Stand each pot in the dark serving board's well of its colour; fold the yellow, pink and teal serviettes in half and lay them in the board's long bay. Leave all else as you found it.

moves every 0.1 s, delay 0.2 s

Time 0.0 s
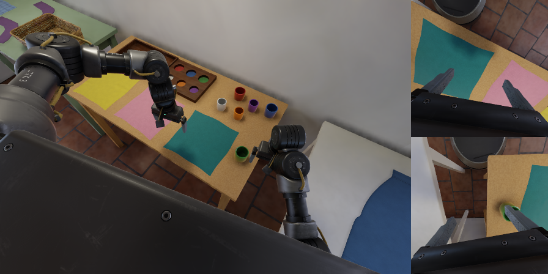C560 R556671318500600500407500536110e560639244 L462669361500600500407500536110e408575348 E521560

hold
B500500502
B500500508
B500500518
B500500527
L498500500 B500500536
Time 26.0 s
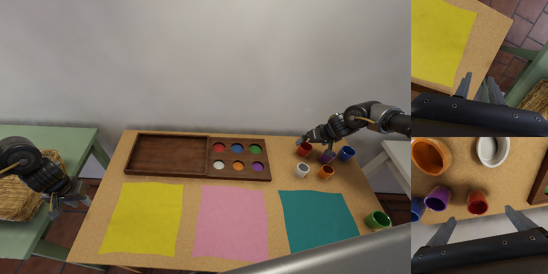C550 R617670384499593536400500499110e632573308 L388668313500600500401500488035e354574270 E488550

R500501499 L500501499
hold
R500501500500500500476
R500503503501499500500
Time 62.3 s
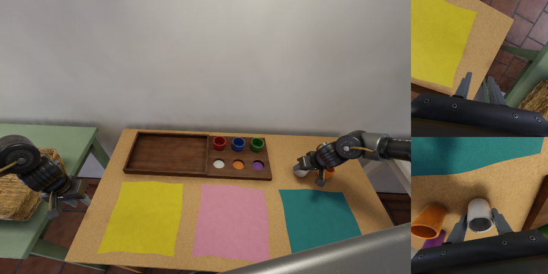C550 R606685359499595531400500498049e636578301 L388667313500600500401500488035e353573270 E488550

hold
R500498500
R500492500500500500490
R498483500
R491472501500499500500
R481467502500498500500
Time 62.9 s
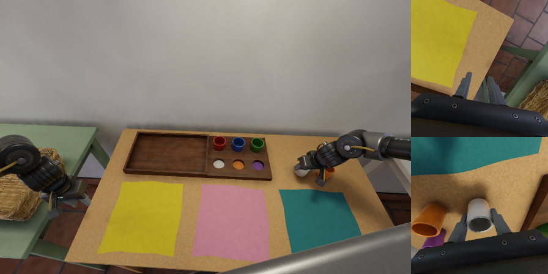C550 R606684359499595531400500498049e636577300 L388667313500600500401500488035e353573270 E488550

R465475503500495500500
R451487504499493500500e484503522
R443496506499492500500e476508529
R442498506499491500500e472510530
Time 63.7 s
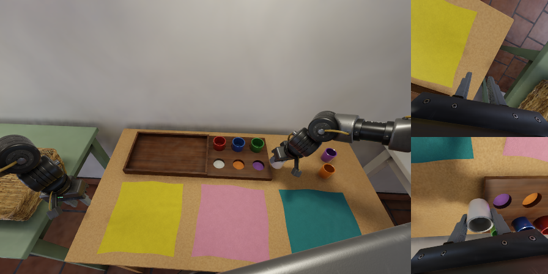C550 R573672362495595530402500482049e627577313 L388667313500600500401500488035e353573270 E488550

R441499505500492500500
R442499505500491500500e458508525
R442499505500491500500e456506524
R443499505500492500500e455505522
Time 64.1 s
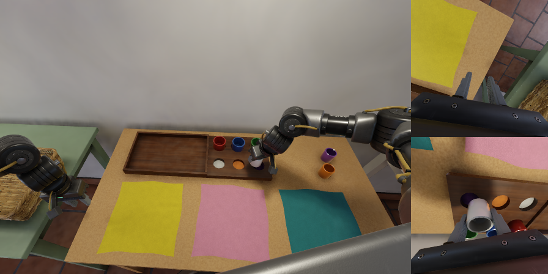C550 R552672364492595529404500472049e612582323 L388667313500600500401500488035e353573270 E488550

R443499504501492500500e454506519
R445499505501492500500e455505516
R453503504501493501500e460506511
R463508503500494501500
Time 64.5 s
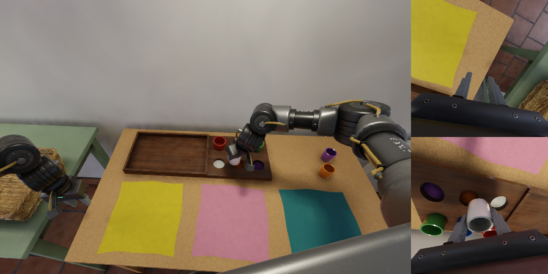C550 R526671366488595528409500459049e594584332 L388667313500600500401500488035e354573270 E488550

R477511501
R489512500
R497508500
hold
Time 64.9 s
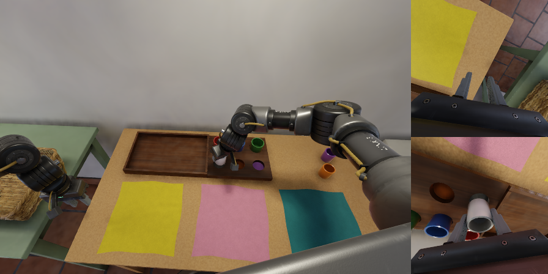C550 R514674368486595527412500453049e581587336 L388667313500600500401500488035e354573270 E488550

R500500500
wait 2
R500504500
R500509499
R500512499
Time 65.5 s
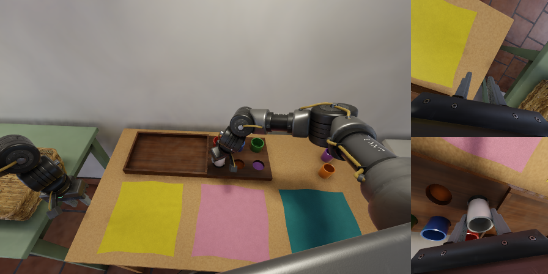C550 R513677368485595527412500453049e579588335 L388667313500600500401500488035e354573270 E488550

R501512499
R500509500
R500505500
R500502500
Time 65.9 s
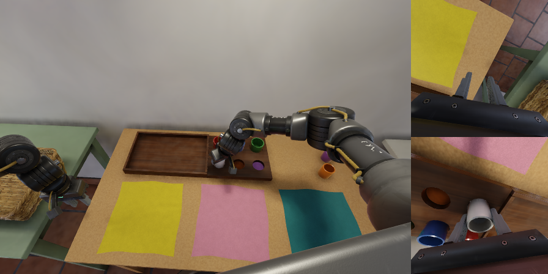C550 R513681367485595527412500453049e579591334 L388667313500600500401500488035e354573270 E488550

R500501499500500500513
hold
R500500500
hold
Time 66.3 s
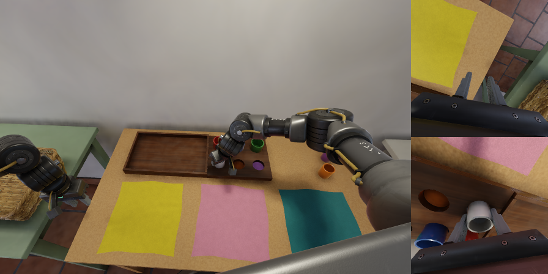C550 R513682368485595527412500453049e578592334 L388667313500600500401500488035e354573270 E488550

R500499500
R500492500
R501482500500500500503
R504469500
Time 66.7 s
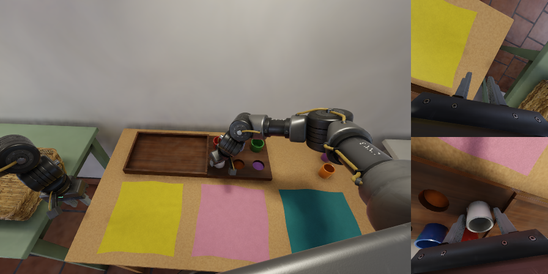C550 R513682368485595527412500453062e578592334 L388667313500600500401500488035e354573270 E488550

R511463499500501500500e513477506
R529472498500504499500e526480501
R547487496500507499503e539487493
R558498495499508500500
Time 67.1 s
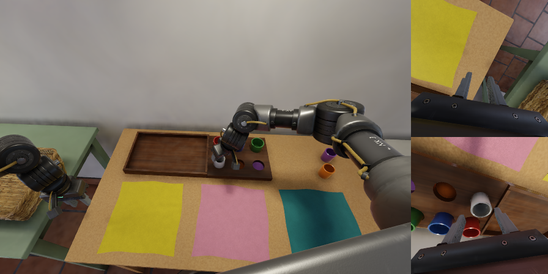C550 R516670367486595528411500454065e582586336 L388667313500600500401500488035e354573270 E488550

R561501495499508500500
R560502495499508500500
R560503494500509500500
R559502495500508500500
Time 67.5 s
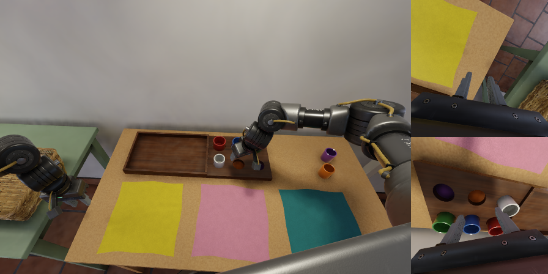C550 R538669365489595528407500464068e599582331 L388667313500600500401500488035e353573270 E488550

R559502495500508500503e540488475
R560502495500508500500
R560502495500509500500
R560502494499509499500
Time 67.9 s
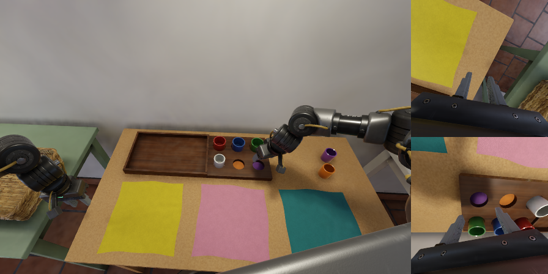C550 R559670364492595529403500474070e617580321 L388667313500600500401500488035e354573270 E488550

R559502494500508500500
R560502495500508500500
R560502495500508500503
R559502495501508500500
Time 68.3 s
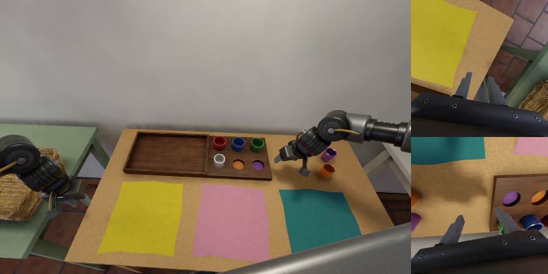C550 R583671362496595529401500486071e630575309 L388667313500600500401500488035e353573270 E488550

R560502495501509500500
R560502495501509500500
R557501495500508500500
R550501495500507500500
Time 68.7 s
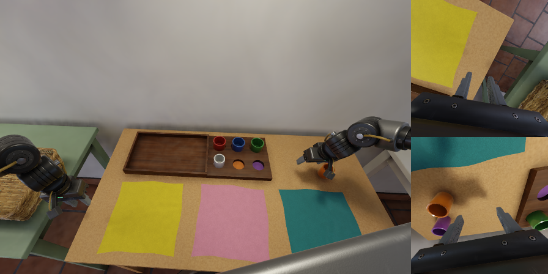C550 R610672359500595530400500499074e640571298 L388667313500600500401500488035e353573270 E488550

R542501497501506500500
R531501497501504499500
R520501498500503499500
R510500499
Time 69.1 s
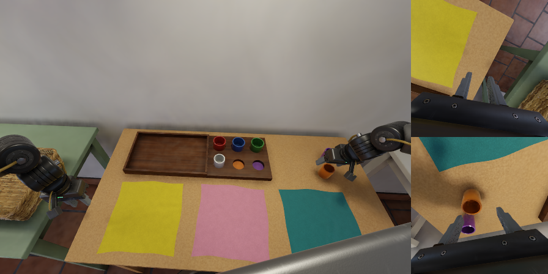C550 R629672358502595531400500508074e644568291 L388667313500600500401500488035e353573270 E488550

R504500500500501500500
hold
hold
hold
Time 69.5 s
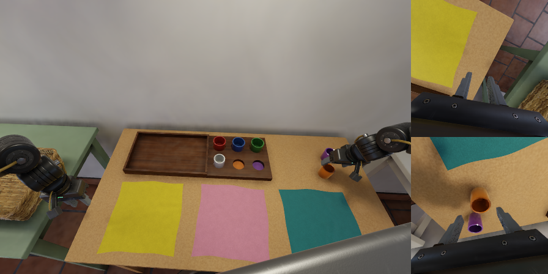C550 R633672357503595531401500510074e645567289 L388667313500600500401500488035e354573270 E488550

R497508499e498501504
R495516498500500500493e496505506
R496523499e494510508
R498526499500500500490
R499523500
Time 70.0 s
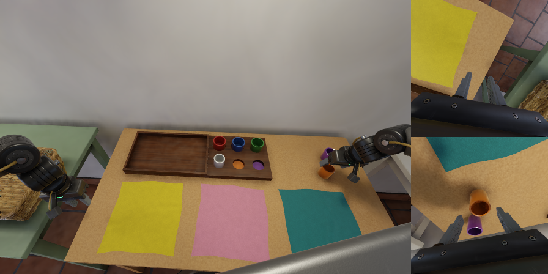C550 R632674357503595531401500510074e644568291 L388666313500600500401500488035e353573270 E488550

R500516500
R500508499
hold
hold
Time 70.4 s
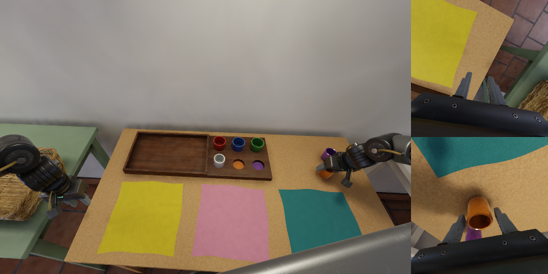C550 R632683357503595531401500510064e642573293 L388666313500600500401500488035e353573270 E488550

R500500500500500500478
hold
hold
hold
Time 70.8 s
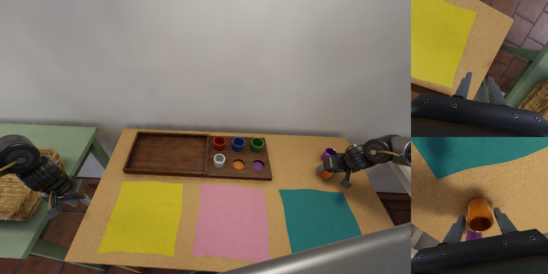C550 R632685357503595531401500510064e642573294 L388666313500600500401500488035e353573270 E488550

R500498500
R499492500
R498482500500500500490
R490472501500498500500
R479466502500497500500
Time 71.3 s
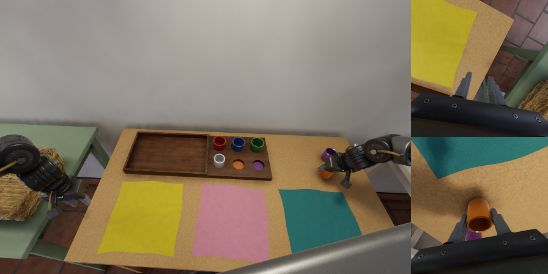C550 R632684357503595531401500510050e642573293 L388666313500600500401500488035e353573270 E488550

R462474504500495500500
R450487505499493500500
R441497506499491500500
R440499507499491500500e483510525
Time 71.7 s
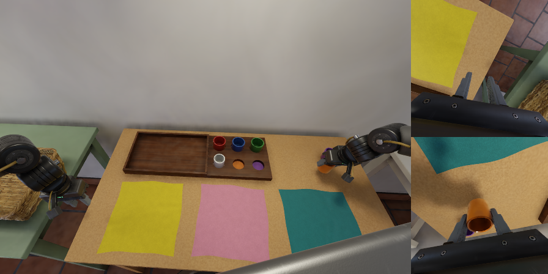C550 R624673358502595531400500506050e644568292 L388666313500600500401500488035e353573270 E488550

R440500506500491500500e481509527
R440499506500492500500
R441499505500492500500
R441498506500491501500
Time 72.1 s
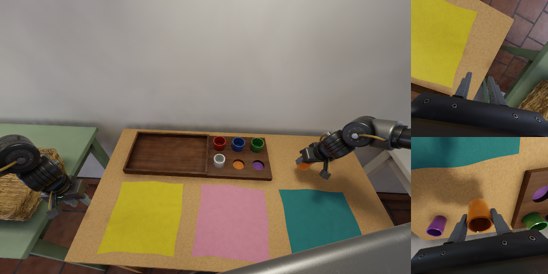C550 R603672360499595530400500496050e637572301 L388666313500600500401500488035e353573270 E488550

R441499506500491501500
R441499506500491500500
R440499506500491500500e462511531
R440499505500492500500e461509530
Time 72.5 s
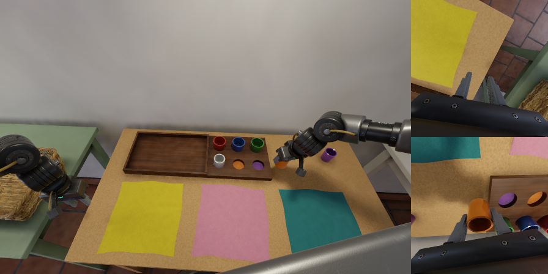C550 R577672362494595530402500482050e627577312 L388667313500600500401500488035e354573270 E488550

R441499505500492500500e460508528
R443500505500492500500
R451503505501493500500
R461508504501494500500
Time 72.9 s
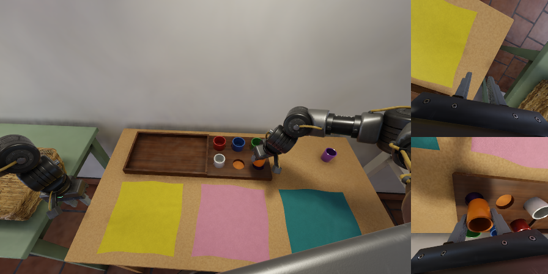C550 R553671365491595529404500471050e612581324 L388666313500600500401500488035e354573270 E488550

R475512502
R488512501500498501500
R497508500
hold
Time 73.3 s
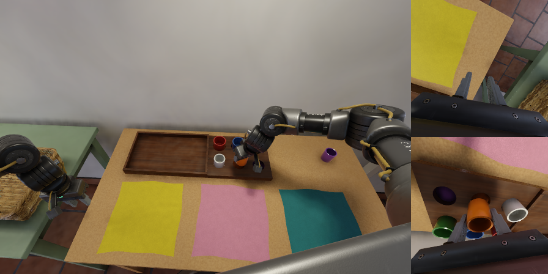C550 R536674366489595529407501463050e599585329 L388666313500600500401500488035e354573270 E488550

R500500499500500500500
hold
hold
hold
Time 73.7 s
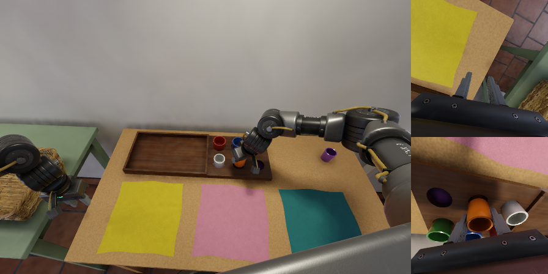C550 R535676367488595529407500462050e599587329 L388666313500600500401500488035e353573270 E488550

R500505500
R500509500
R500512500
R500511500
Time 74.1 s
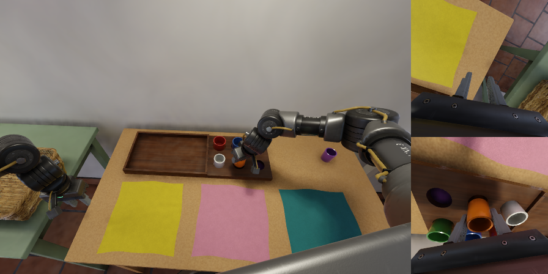C550 R535676366488595529407500462050e599587329 L388666313500600500401500488035e354573270 E488550

R500509500
R500506500
R500503500
R500501500500500500512
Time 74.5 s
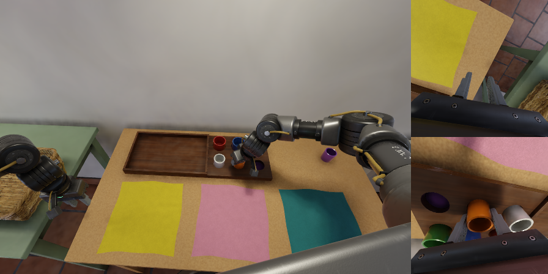C550 R535681366488595529407500462050e598590328 L388666313500600500401500488035e354573270 E488550

hold
hold
hold
hold
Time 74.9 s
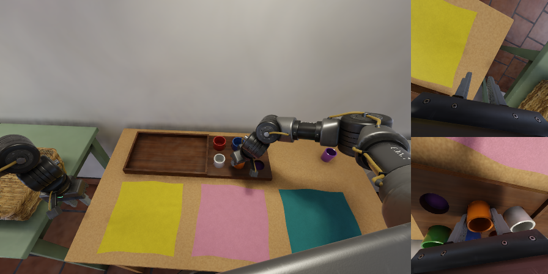C550 R535682367488595529407500462050e597590328 L388666313500600500401500488035e353573270 E488550

hold
R500498499
R500492499
R501482500500500500504e503488504
R504470501e507480505
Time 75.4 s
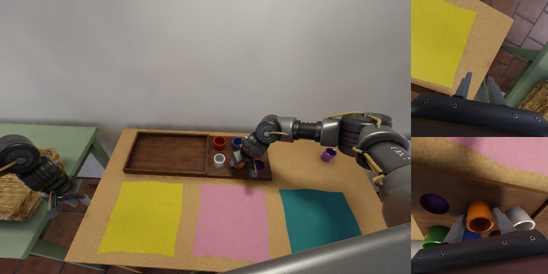C550 R535682366488595529407500462062e597590328 L388666313500600500401500488035e353573270 E488550

R511463501500501500505e513477503
R528471503501504500500e525482494
R547487505501506500500e535487485
R558498506501508500500e540490479
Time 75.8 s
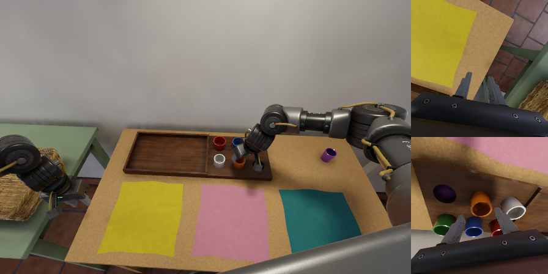C550 R538670367488595529407500463067e601584330 L388667313500600500401500488035e354573270 E488550

R561502507502508500500e538490477
R560503506502508500500
R560502506502507500503
R559502506502507500500
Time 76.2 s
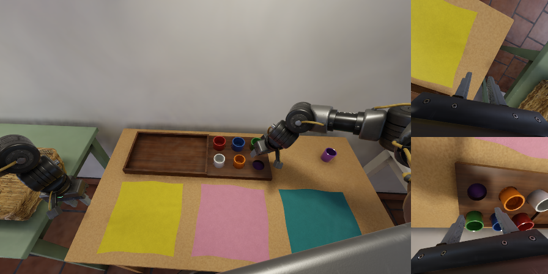C550 R560669369492594532404501473067e615579322 L388666313500600500401500488035e353573270 E488550

R559502507502507500504
R560502506502508500500
R560502506502508500500
R559502506503508500500
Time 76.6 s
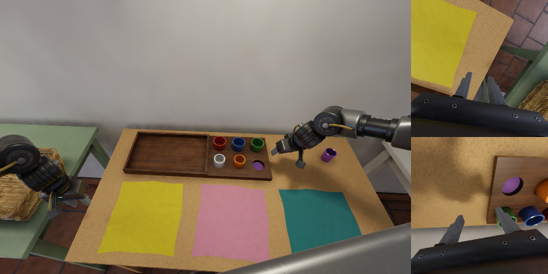C550 R584670372495594535401501483072e628576312 L388667313500600500401500488035e354573270 E488550

R559502507503507500500e516491482
R559502506503507500500e513491485
R560502507502507500503
R559502506502507500500
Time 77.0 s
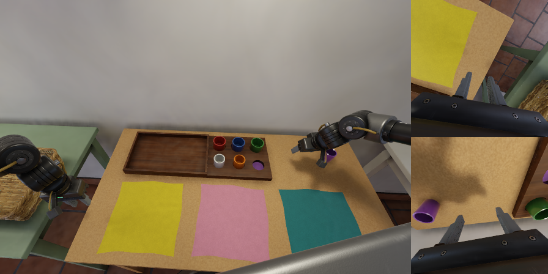C550 R605671374498592538400501492072e635573304 L388667313500600500401500488035e353573270 E488550

R557502506503507501500
R550501505503507501500
R542501504502506500500
R530501504501504500500
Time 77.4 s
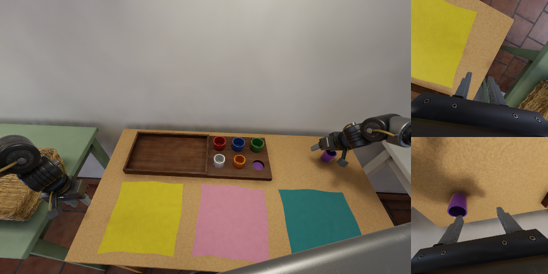C550 R632672377502591542400500503075e639572299 L388667313500600500401500488035e353573270 E488550

R521501502501502500500
R510500501501501500500
hold
hold
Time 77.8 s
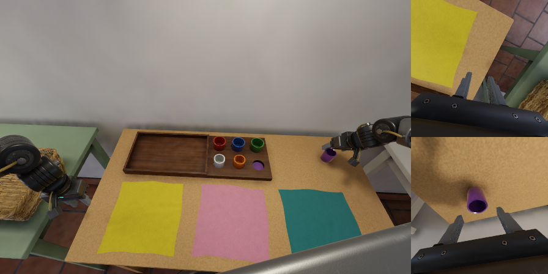C550 R643672378503590543400500508075e639573298 L388667313500600500401500488035e354573270 E488550

hold
hold
R499508501
R499516502500500500493
R498524502
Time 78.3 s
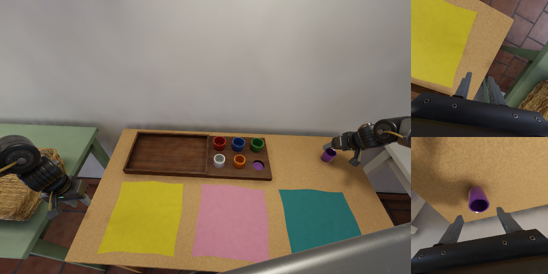C550 R643672378504590543400500509075e640573298 L388667313500600500401500488035e354573270 E488550

R500526501500501500489
R499523500
R500516500
R500508499
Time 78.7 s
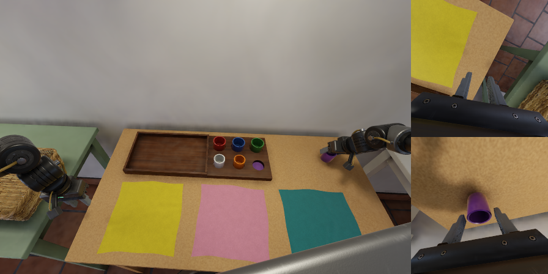C550 R643681379504590543400500509064e636578300 L388667313500600500401500488035e353573270 E488550

hold
hold
R500499500500500500478
hold
hold
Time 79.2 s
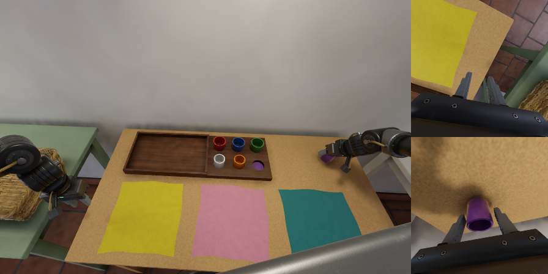C550 R643685379504590543400500509064e634582301 L388667313500600500401500488035e354573270 E488550

R500500500
hold
hold
R500499500
R500492500500500500490
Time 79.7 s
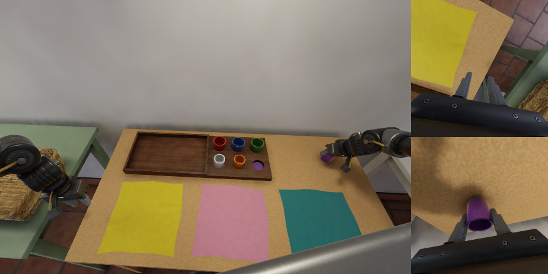C550 R643685379504590543400500509049e634581301 L388667313500600500401500488035e354573270 E488550

R499482500e508485497
R490471499500498500500e512477495
R478466496499497500500
R461475494499495500500
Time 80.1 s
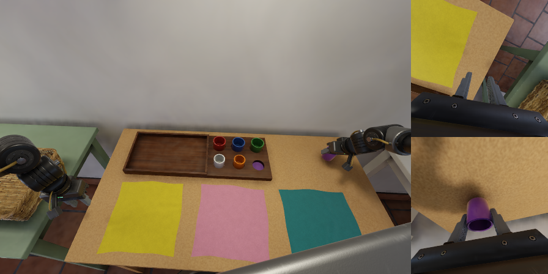C550 R643682379504590543400500509049e635579301 L388667313500600500401500488035e353573270 E488550

R448487492500494500500
R441497491500493500500
R440499491500493500500
R440500491499492500500
